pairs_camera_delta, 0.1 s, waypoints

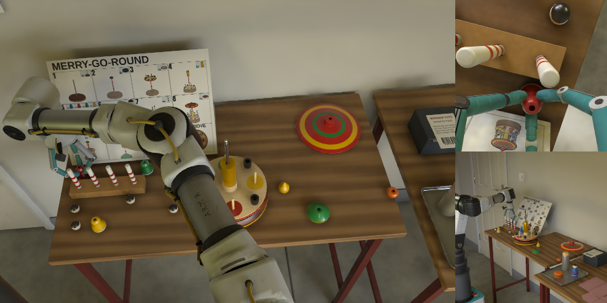R -408 51 1154, 5 58 81, -98 -14 16, 14, tips 0 -12 199, 11 7 199, -13 8 199. Base. Camera 979, -4 -58 -81

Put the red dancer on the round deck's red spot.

position x=+11 y=-40 z=-65 rotation rx=-0.2 ry=-3.3 rz=-4.3 grip=-14 thumb thumb_x=+0 thumb_y=+11 thumb_z=-4 index index_x=-15 index_y=-10 index_z=-6 middle middle_x=+16 middle_y=-10 middle_z=-7 | base forward=+0 left=+0 turn_left=+0.0
